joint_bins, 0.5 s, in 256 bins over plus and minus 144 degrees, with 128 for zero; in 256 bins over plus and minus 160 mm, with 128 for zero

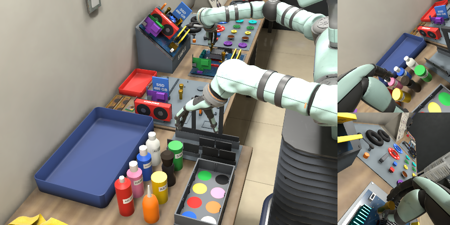R joints 84 67 -71 69 105 -127 162, 605 -464 64, 0 0 -100, -14 -99 0, 19, tips 11 23 104, 21 54 105, 5 55 105. L joints 70 128 -47 123 -90 66 -172, 424 407 234, -6 0 -100, -100 -1 6, 81, tips 13 10 103, 18 -89 104, 3 -90 105. Torso joints 159. Base. Camera 216 1151 841, 30 -76 -58, -94 -34 -4

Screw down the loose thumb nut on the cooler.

119 138 136 144 110 152 92 71 129 128 128 128 130 128 128 128 128 128 128 128 128 128 128 128 255 128 128 128 128 128 128 128 128 128 128 128 128 128
